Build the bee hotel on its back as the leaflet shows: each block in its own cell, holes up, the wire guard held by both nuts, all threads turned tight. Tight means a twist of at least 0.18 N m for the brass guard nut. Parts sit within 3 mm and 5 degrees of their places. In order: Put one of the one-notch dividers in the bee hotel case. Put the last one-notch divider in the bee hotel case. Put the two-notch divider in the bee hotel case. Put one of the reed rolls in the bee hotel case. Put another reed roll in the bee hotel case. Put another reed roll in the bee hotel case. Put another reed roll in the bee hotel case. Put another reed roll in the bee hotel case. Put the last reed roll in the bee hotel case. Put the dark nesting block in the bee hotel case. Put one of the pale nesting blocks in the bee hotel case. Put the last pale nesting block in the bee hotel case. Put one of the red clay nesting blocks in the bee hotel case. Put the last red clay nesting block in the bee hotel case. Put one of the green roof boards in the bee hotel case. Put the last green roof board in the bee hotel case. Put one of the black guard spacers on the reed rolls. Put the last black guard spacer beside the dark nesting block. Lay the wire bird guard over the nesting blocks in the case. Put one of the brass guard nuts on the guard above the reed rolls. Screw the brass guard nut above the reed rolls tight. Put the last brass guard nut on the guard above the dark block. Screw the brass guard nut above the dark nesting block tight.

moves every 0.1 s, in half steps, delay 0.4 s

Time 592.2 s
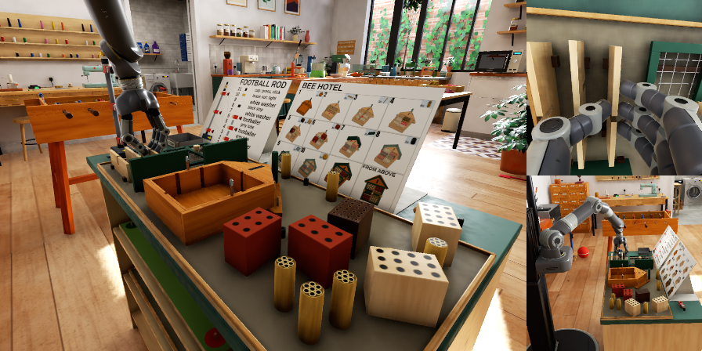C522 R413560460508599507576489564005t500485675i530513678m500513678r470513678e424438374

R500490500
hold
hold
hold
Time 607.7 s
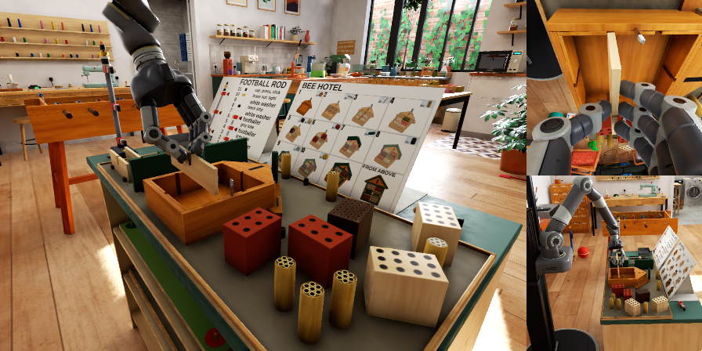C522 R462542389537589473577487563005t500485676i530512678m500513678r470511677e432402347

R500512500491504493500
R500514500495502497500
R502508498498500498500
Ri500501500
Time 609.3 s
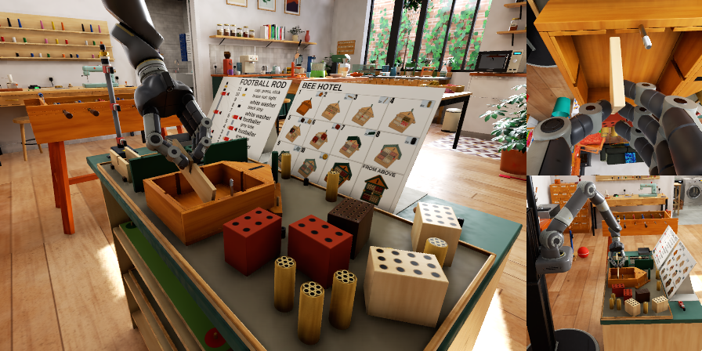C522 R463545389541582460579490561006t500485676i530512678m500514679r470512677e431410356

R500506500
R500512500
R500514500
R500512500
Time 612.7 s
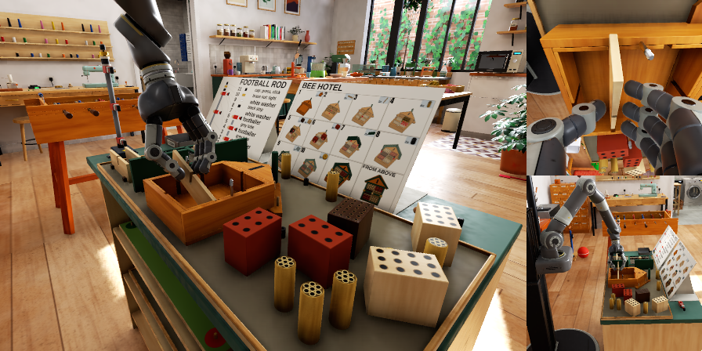C522 R462551389528594479579490560020t500477676i530521678m500521678r470521678e439404347

R503498495523498519500
R503500495523498519500
R503502495523498519500
R505502495523496519500
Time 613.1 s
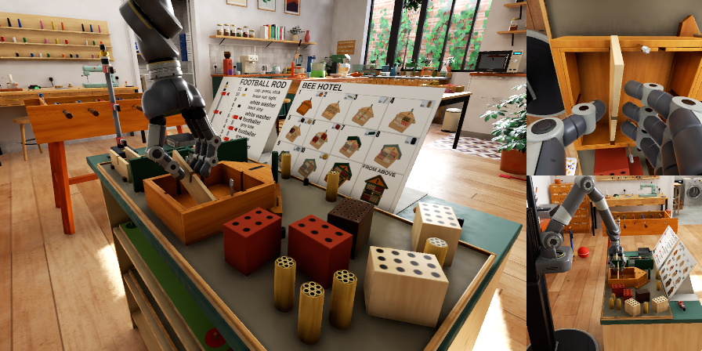C522 R463551389513599498579491561020t500477676i530521678m500521678r470521678e446398338

R505502495521496517500
R504500497521498515500
R502500498516498514500
R502500498510498511500
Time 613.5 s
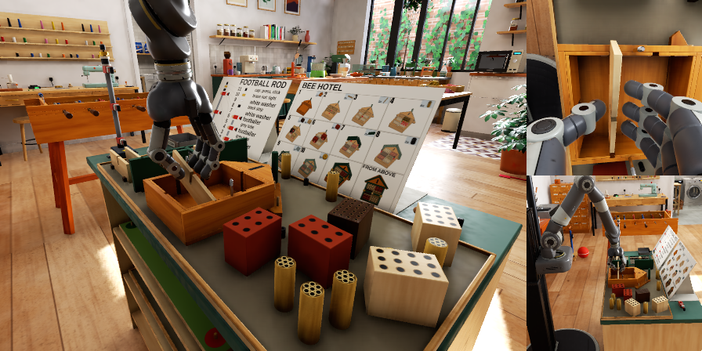C522 R463551388500599516579491560020t500477676i530521678m500521678r470521678e457397328

R500502500505500505500
hold
hold
hold
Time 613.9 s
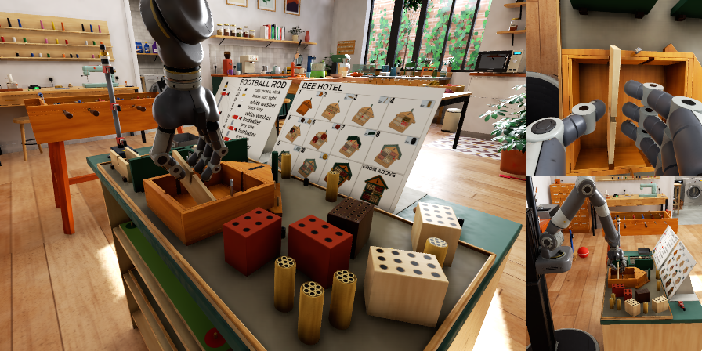C522 R464551388489595530579490561020t500477676i530521678m500521678r470521678e472400317

R502500500
R502500500500498502500t500504500i500495500m500496500r500495500
Rt500505500i500494500m500495500r500494500
Rr500494500
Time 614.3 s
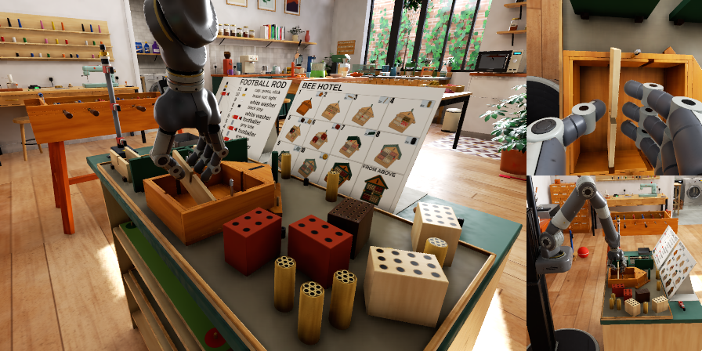C522 R463551388487594531579491561020t500477676i530521678m500521678r470521678e475401315

Rt500505500i500495500m500495500r500495500
Rt500505500m500496500
Rt500504499i500497499m500498500r500497499
Rt500502500m500498500
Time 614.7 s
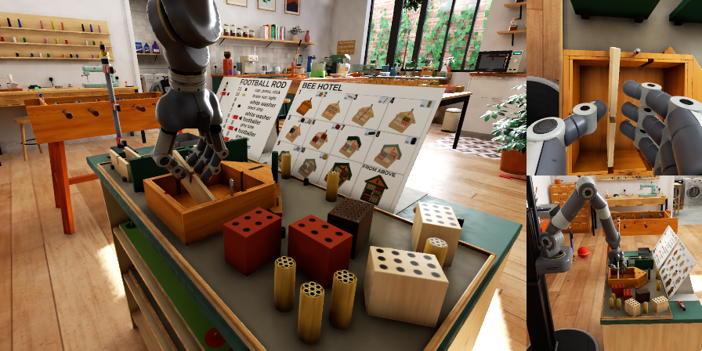C522 R464551388486594532579491561015t500479676i530517678m500518678r470518678e476402314

Rt500502499i500498499r500498499
Rt500504498i500497499m500498499r500497499
Rt500506498i500496499m500497499r500496499
hold
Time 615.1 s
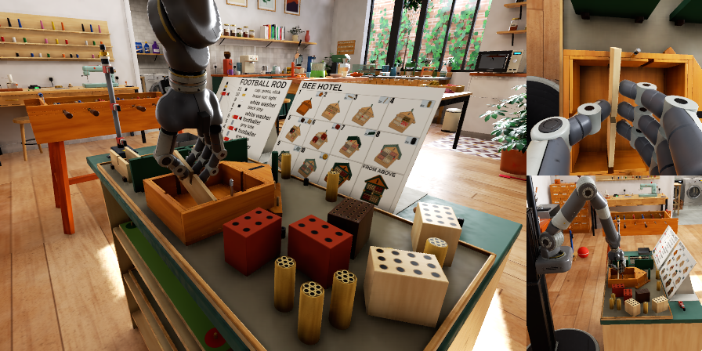C522 R464551388486594532579491561007t500484676i530513679m500514678r470514679e477402314

R500496500
R500492500500498498500
R500488500497498496500t500504498i500497499m500498499r500497499
R498486500495500497500i500498499
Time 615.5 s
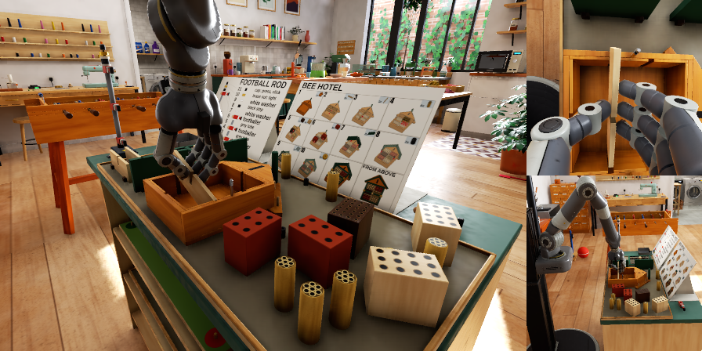C522 R464551388486594531579491561005t500485675i530512678m500513678r470512678e477402314

R498484502491500493500m500499499r500498499
R498482502486500488500
R497482505484500486500
R497482505484500486500t500505498i500497499m500498499r500497499
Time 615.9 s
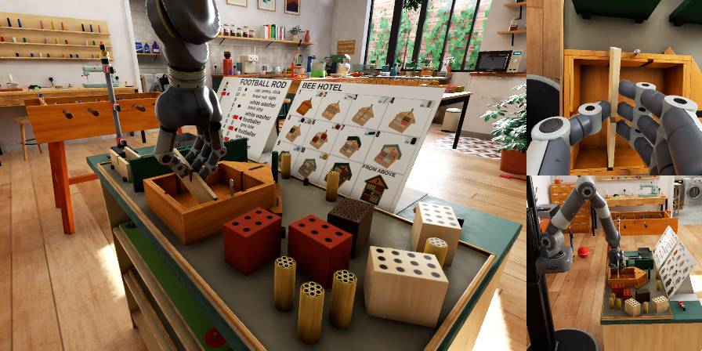C522 R464549388487594531578491562005t500485676i530512678m500512678r470512678e475400314

R499484504484500486500t500506498m500497499
R496486503484500486500r500496499
R496490503486500486500
R500492502488500488500i500496499
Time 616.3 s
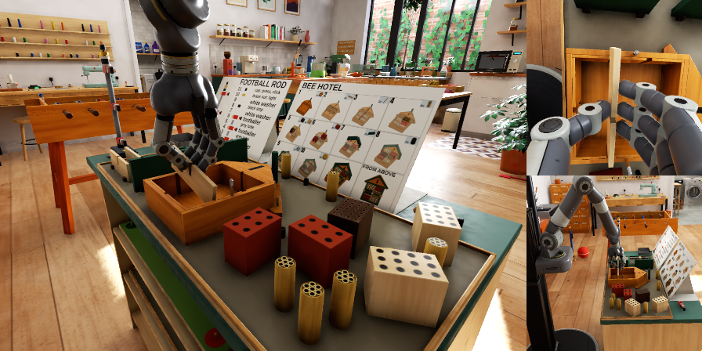C522 R463546388492597523577491563005t500485675i530512678m500513678r470512678e464396319

R502498500491500493500
R503502495495500497500
R503504495
R501504496t500505498i500498499m500498500r500497499
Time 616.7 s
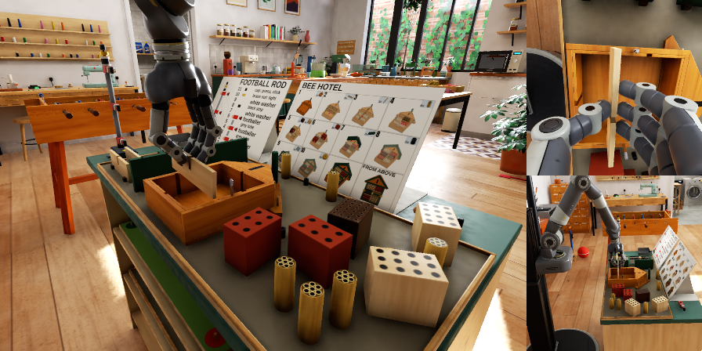C522 R463543389502599512576491564004t500485675i530512678m500513677r470512678e453393325

hold
Rt500504498
hold
Rt500504499m500499499r500498499
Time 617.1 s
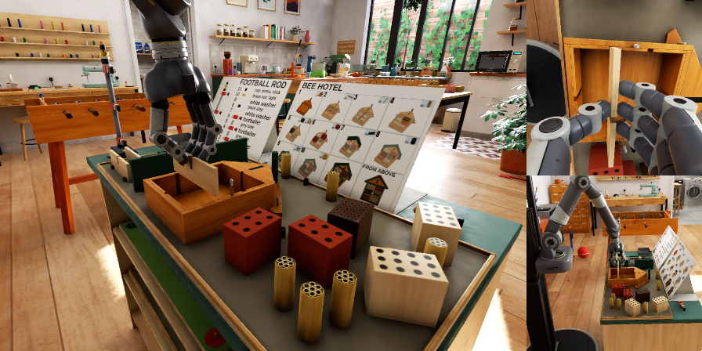C522 R464543388507600507576490564004t500485675i530512678m500512677r470512678e451393327

hold
R500500500502500498500
R498502500503498495500
hold
R500504500
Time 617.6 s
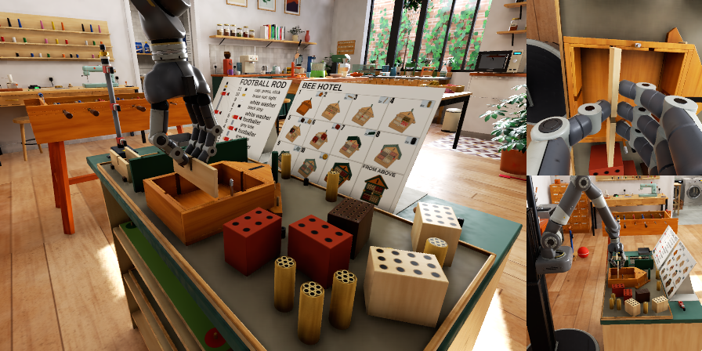C522 R464543388507600507576490564005t500484675i530512678m500512678r470512678e451394327

R502512500
R500516500
R498510500
hold
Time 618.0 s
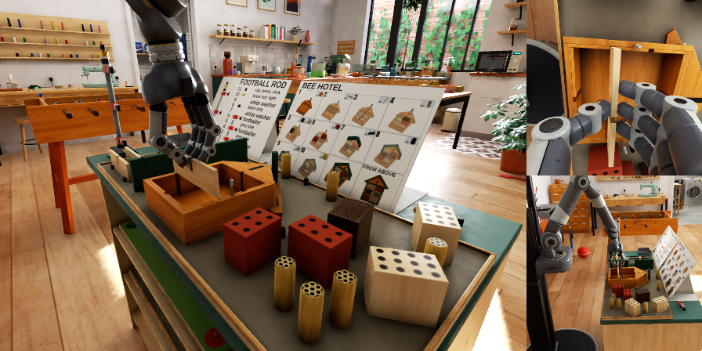C522 R463544388509599508575488565005t500485676i530512678m500513678r470512678e450393327

R500502498502500500500
hold
R500500500
R502498500
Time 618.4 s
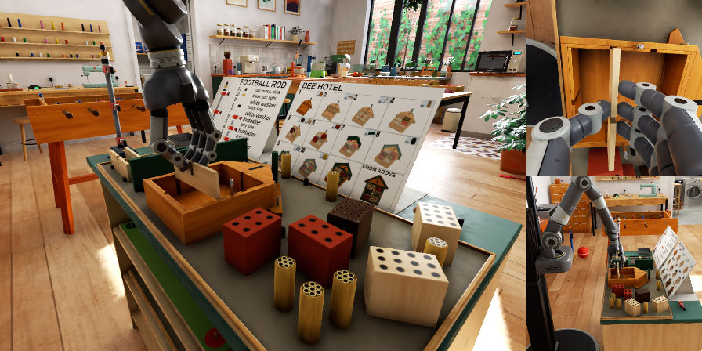C522 R463546388509599508575488565005t500485676i530512678m500513678r470512678e450394329

R500492500
R500486500
R500482500
R500484500
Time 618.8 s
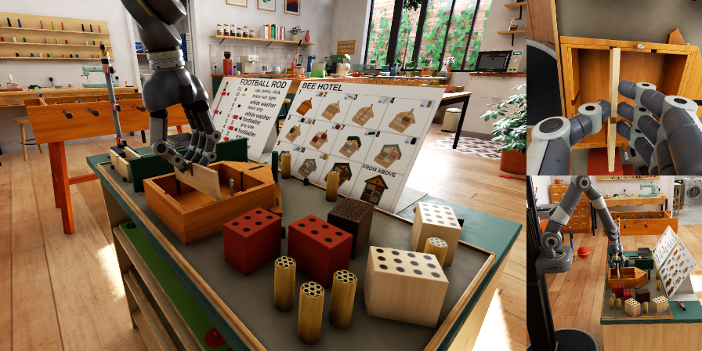C522 R463546388509599509575487565005t500485676i530512678m500513678r470512678e450394329

R500490500
hold
hold
hold
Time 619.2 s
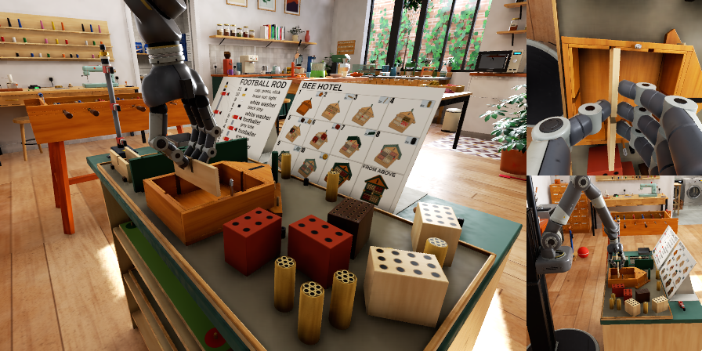C522 R464544388509599509575487565005t500485676i530512678m500513678r470512678e449393327

R500500500501502506500
R502502500504504512500
hold
R502504498503500504500
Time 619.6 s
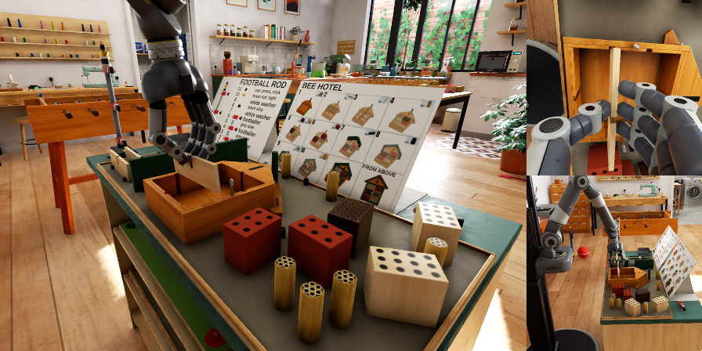C522 R464543388509599509575487565005t500485676i530512678m500513678r470512678e449393326

R498508500500500502500
R500512500
R500514500
R500512500
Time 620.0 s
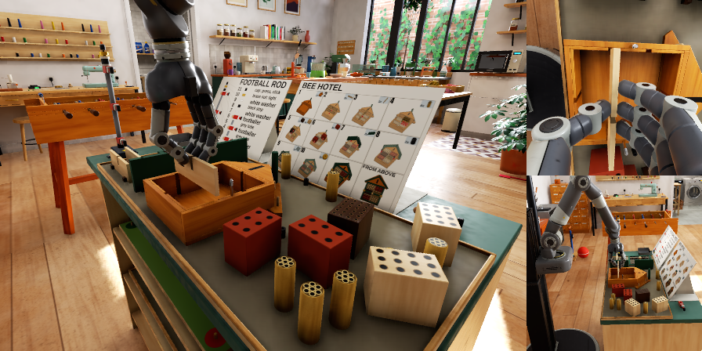C522 R464543388504599510577490563005t500485676i530512678m500513678r470512678e453393325

hold
R500502500
hold
hold
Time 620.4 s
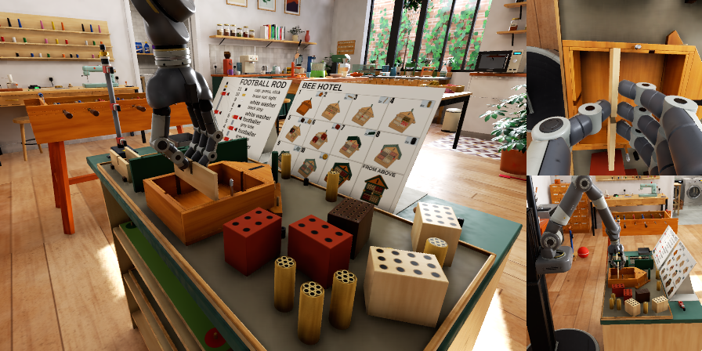C522 R464546388503599510577491563005t500485676i530512678m500513678r470512678e454394326

R500508500
R500518500
R500526500
R500532500
R500536498
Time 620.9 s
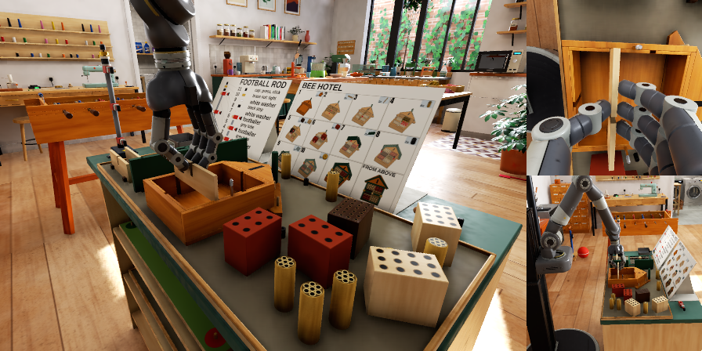C522 R464546388503599511577491563005t500485676i530512678m500513678r470512678e454395327

R500534500
R500526500
R500518500t500503499i500499500m500499500
R500510500t500501500r500499500
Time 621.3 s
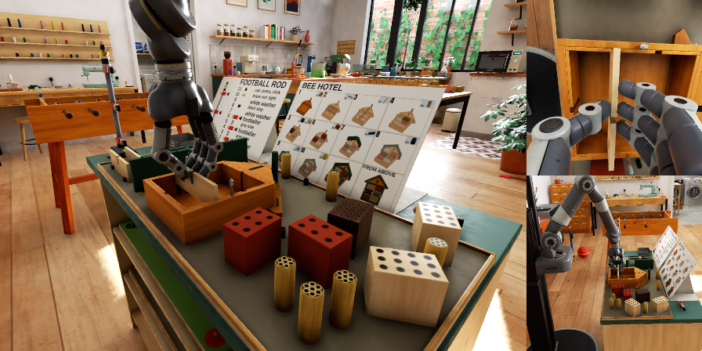C522 R464551388503599510577491563005t500485676i530512678m500513678r470513678e455398332

Rt500499500i500501500m500501500r500501500
Rt500498500i500502500m500502500r500502500
Rt500496500i500504500m500504500r500504500
Rm500503500
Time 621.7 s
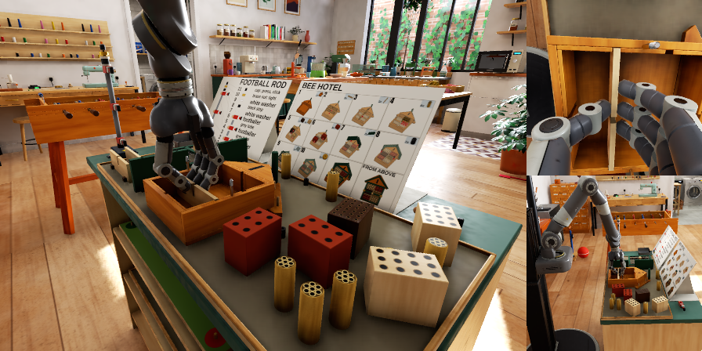C522 R464558388503599510577491563005t500485676i530512678m500513678r470512678e456401337

Rt500498500i500503500r500503500
hold
Rm500501500
hold
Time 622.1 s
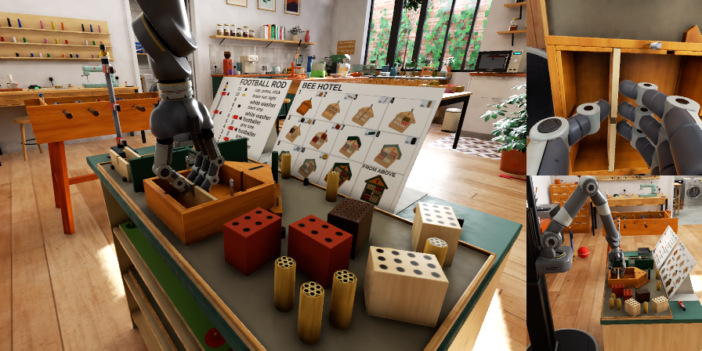C522 R463559388503599510577491563010t500482676i530515678m500515678r470515678e456401337

hold
R500484500t500496500i500504500m500504500r500504500
R498466502
R487446510500500498500
R473434522
R454438540
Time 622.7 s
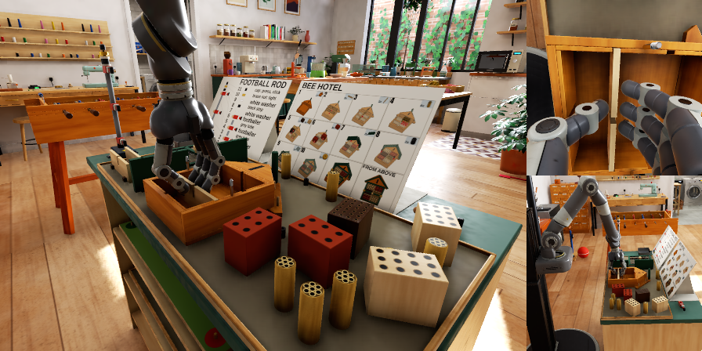C522 R463558388503599510577491563013t500481676i530517678m500517678r470517678e456401337

R439454552498500500500e472490502
R430476560e473504524
R427490564498500498500e471512537
R425496564
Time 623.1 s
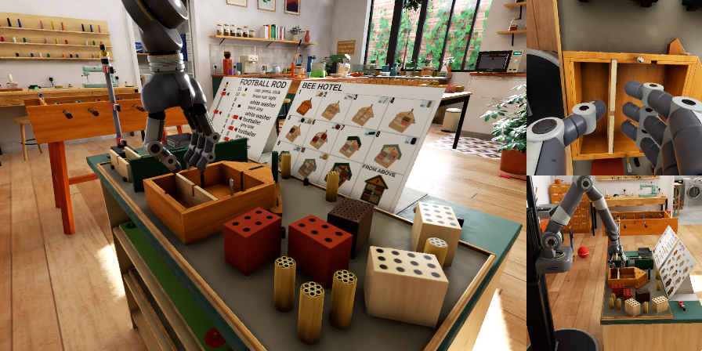C522 R459546392505599511577490563021t500477676i530521678m500521678r470521678e452396330

R425498564
R425500564500498498500
R427500564
R425500564500500500500
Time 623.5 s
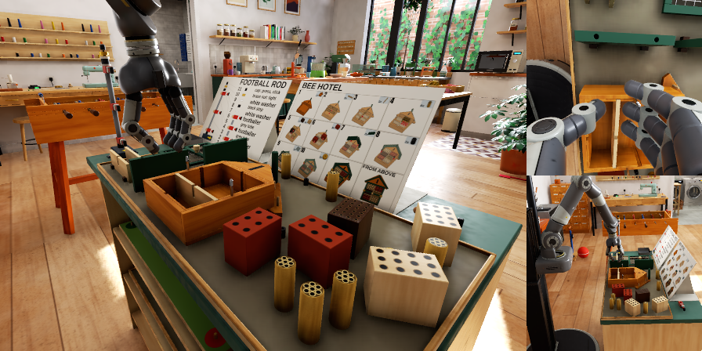C522 R446541403505599509577490563021t500477676i530521678m500521678r470521678e445395334

R425500563500500500500
R425500564
R425500564500500498500
R427506564
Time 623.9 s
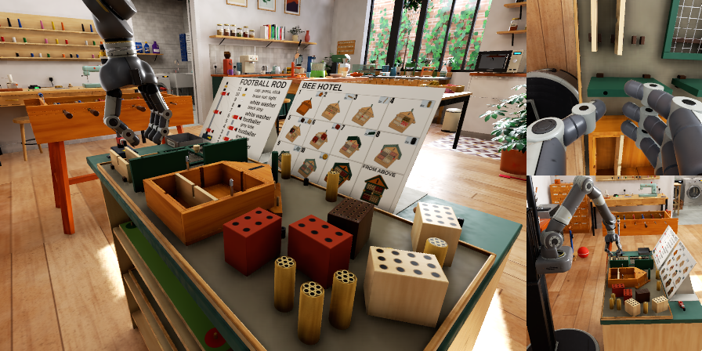C522 R429541417506599508577490564021t500477676i530521678m500521678r470521678e437401344

R429512562500498500500
R436526555500498500500
R447538547e472556543
R466540530e485544531
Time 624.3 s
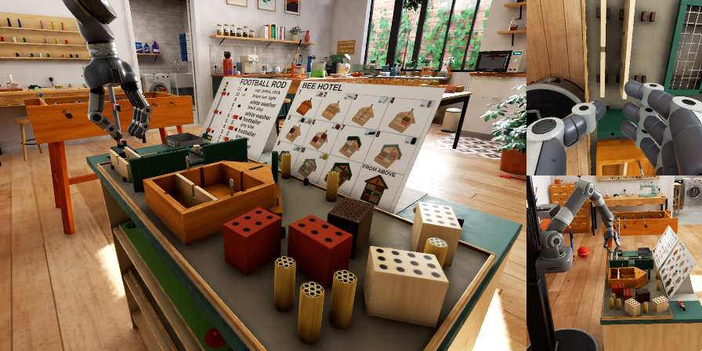C522 R410541434507599507577490564021t500477676i530521678m500521678r470521678e429408354

R486534512e493526517
R498518502502500500500
hold
hold
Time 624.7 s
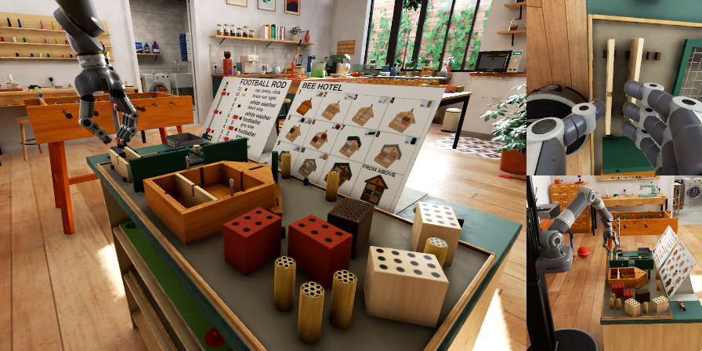C522 R397546444508600506576490564021t500477676i530521678m500521678r470521678e421420365

hold
hold
R500510498t500502500i500497500m500498500r500497500
R500520498t500504499i500498499m500499500r500498499
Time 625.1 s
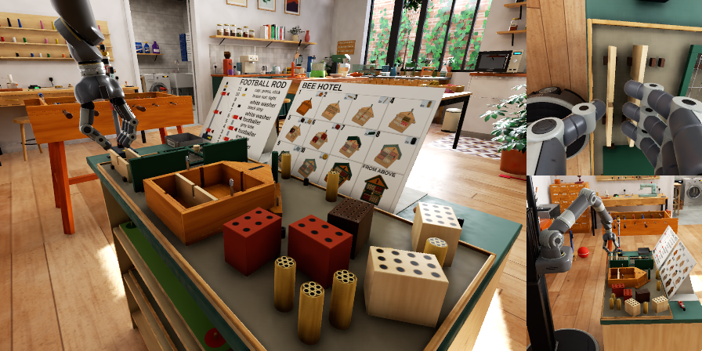C522 R396551446508599506576490564021t500477676i530521678m500521678r470521678e419424367

R500532498t500502500i500498500m500498500r500498500
R500538500t500503499i500498500r500498500
R502534500t500499500i500501500m500501500r500501500
R502524500t500500501i500499500m500499500r500499500
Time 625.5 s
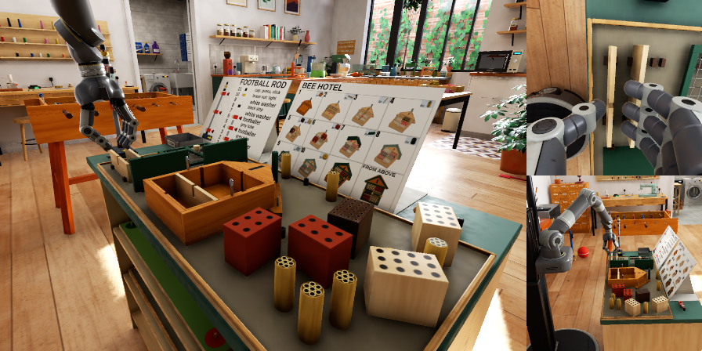C522 R396553446508599507576490564019t500477676i530520678m500520678r470520678e419424367

Rt500500501
R500502500
hold
Rt500505499i500496500m500496500r500496500
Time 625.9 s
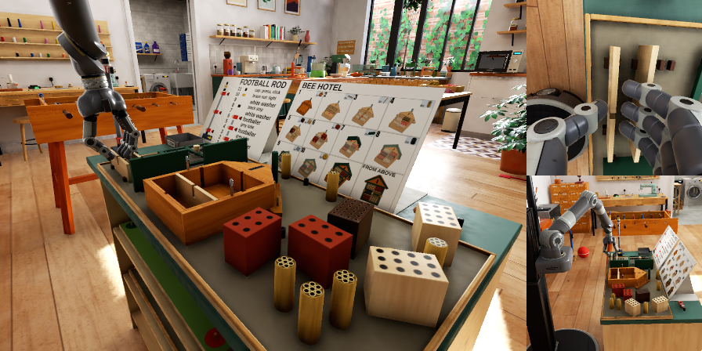C522 R396560446508599506576490564017t500479675i530519678m500520678r470519678e419428370

Rt500506499i500495500r500495500
Rt500505500i500495500m500496500r500495500
Rt500502500i500499500m500499500r500499500
Rt500506498i500497499m500497499r500497499
Rt500509496i500496498m500496498r500496498
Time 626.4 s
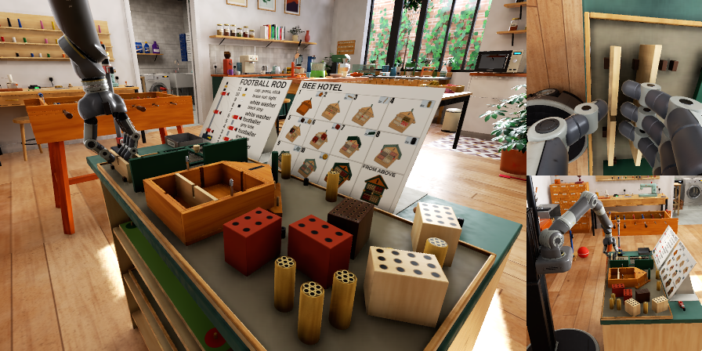C522 R396561445508599507576490564015t500480676i530518678m500518678r470518678e418429370

hold
R500492500t500507497i500495498m500496499r500496498
R500484500i500496499r500496499
R500474500
R500470498m500497499
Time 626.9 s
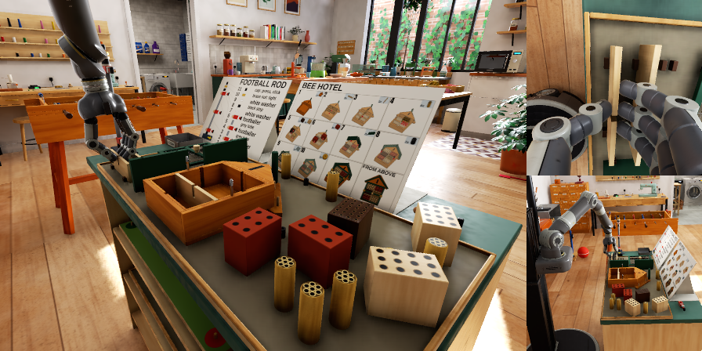C522 R396561446508599507576490564004t500486675i530513678m500513677r470513678e418429370

R500474498
R500482500t500506498
R500490500
hold
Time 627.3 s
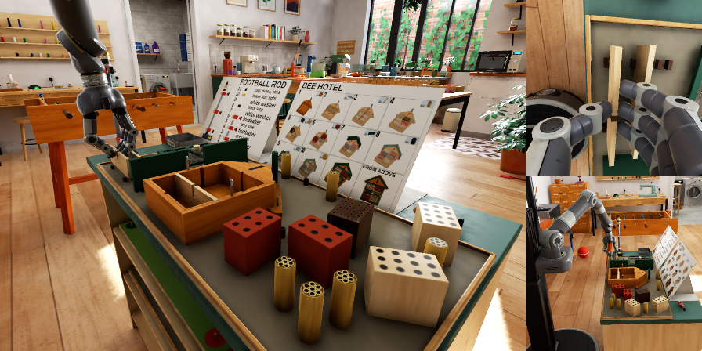C522 R396557446508599507576490564004t500486675i530513678m500513677r470513678e419427369

Rt500506498i500497499r500497499
Rt500505498m500498500
R502498500
R502484498
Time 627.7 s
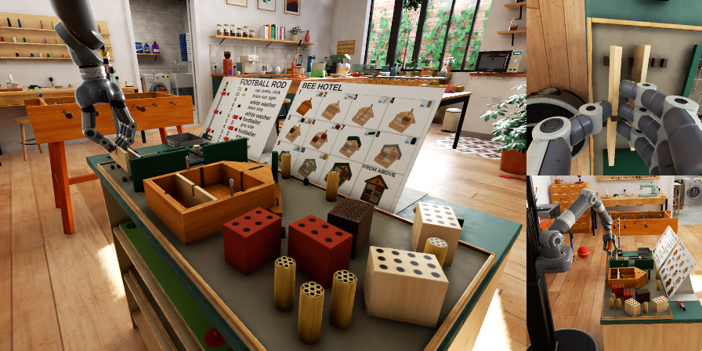C522 R396553446508599507576490564004t500486675i530513678m500513677r470513678e419425368

R504464497i500498499m500498499
R515438492t500504498r500498499
R527422481
R550426470
R568444459t500505498
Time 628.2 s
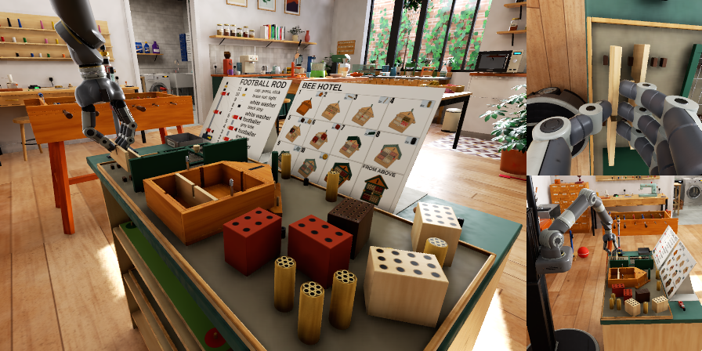C522 R396552445508599507576490564004t500485675i530513678m500513678r470513678e419424367

R583466450t500506498i500497499r500497499e547454454
R589484447e548462456
R591496445m500497499e542468459
R589500445e538472460
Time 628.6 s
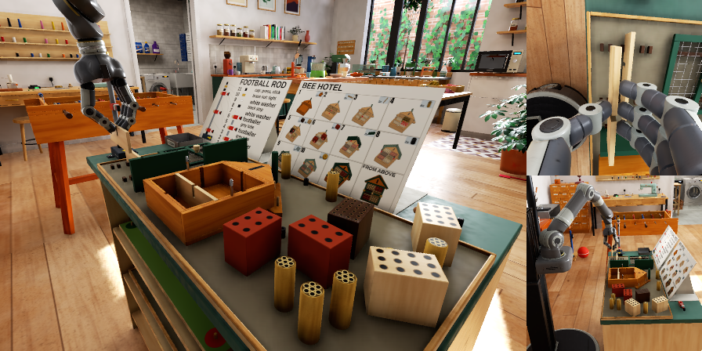C522 R402537441508599507576489564005t500485675i530513678m500513678r470513678e423413359

R589500445e536474460
R589498445500500498500e534476460
R589498445
R589500445
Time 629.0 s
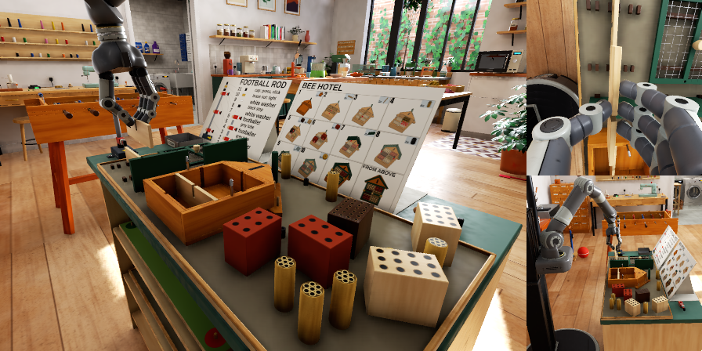C522 R419532432508599507576489564004t500486675i530513678m500513678r470513678e433403349

R591500445
R591500445498502498500
R589506445t500505498m500498499
R585512448
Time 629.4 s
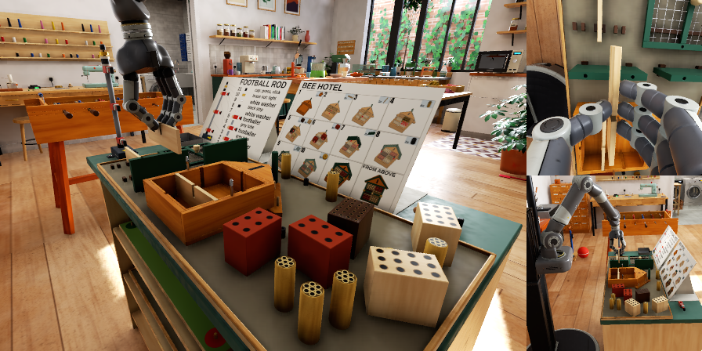C522 R441532418508599508576489564004t500486675i530513678m500513678r470513678e441398339

R578528453
R564542459
R539546476
R515538492
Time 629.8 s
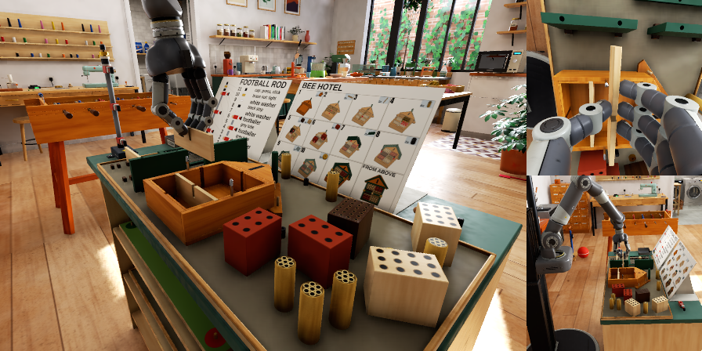C522 R462533406509599507576489564004t500486675i530513678m500513678r470513678e448395331

R502522498
hold
hold
hold
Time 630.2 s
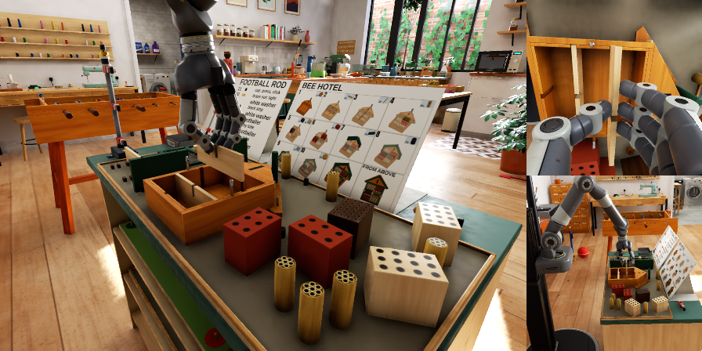C522 R475541398509599507576489564004t500486675i530513678m500513677r470513678e455397331

R500502500
R500504500
R500510500502500500500
R498514500
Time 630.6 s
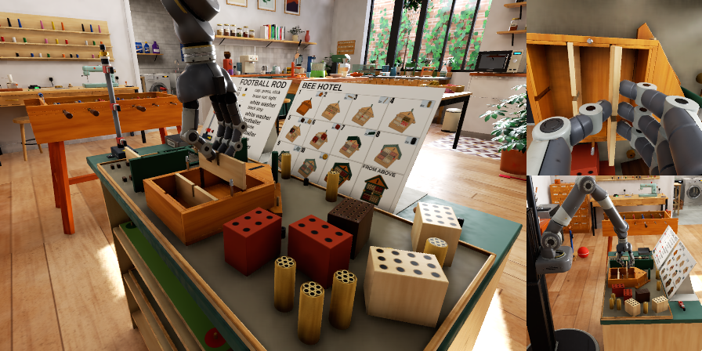C522 R476544397509599507576489564004t500486675i530513678m500513677r470513678e455398332

R498510500
hold
hold
hold
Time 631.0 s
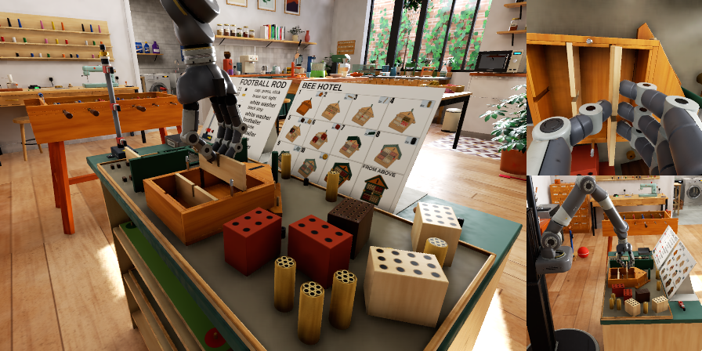C522 R476545397509599507576489564004t500486675i530513678m500513677r470513678e455399333

R502494498
R502486498
R502482500
R500484500
